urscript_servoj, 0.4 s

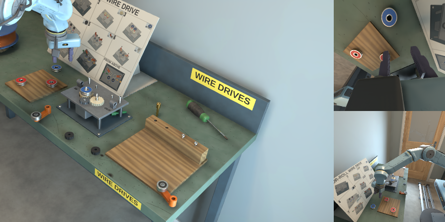R joints -20 61 12 59 -25 65 -53, 678 304 73, 4 11 -99, 90 -44 -1, 43. Torso joints 520. Base. Camera -2 -619 707, 68 44 -59, 62 -77 14
servoj([-0.3455, 1.0617, 0.2024, 1.0353, -0.4283, 1.1426, -0.9309])
rq_move(103)
set_torso([0.520])
set_base([0.000, 0.000, 0.0000])

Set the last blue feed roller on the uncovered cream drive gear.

servoj([-0.4123, 1.2123, 0.2083, 0.7817, -0.4528, 1.2346, -0.9786])
set_base([0.000, 0.000, -0.0001])
